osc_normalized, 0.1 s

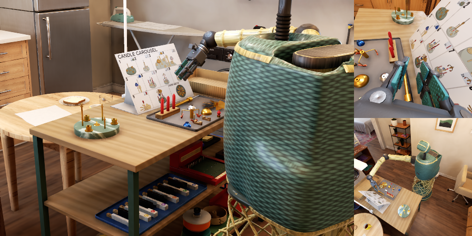R 871 -283 156, 7 73 -68, 98 -16 -8, 30. Base. Camera -852 1111 708, 74 -59 -33, -62 -79 2

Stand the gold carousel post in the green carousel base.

[0.000, -0.001, -0.068, -0.001, -0.009, 0.113, 0.47, 0.000, 0.000, 0.000]
